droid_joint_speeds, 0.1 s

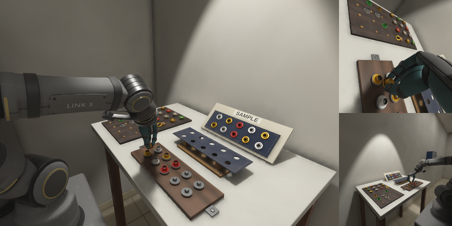R joints -38 -40 -47 131 -1 52 -48, 342 -25 61, 0 1 -100, 76 65 1, 8, tips 12 28 104, 18 49 106, 3 47 105. Torso joints 381. Base. Camera 106 -458 359, 54 75 -38, 81 -58 0

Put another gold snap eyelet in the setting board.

[-0.27, 0.01, -0.81, -0.50, -0.10, 0.32, -0.56, 1.00, 0.000, 0.000, 0.000, 0.000, 0.000, 0.000, 0.000, 0.000, 0.000, -0.003, 0.000, 0.000, 0.00]
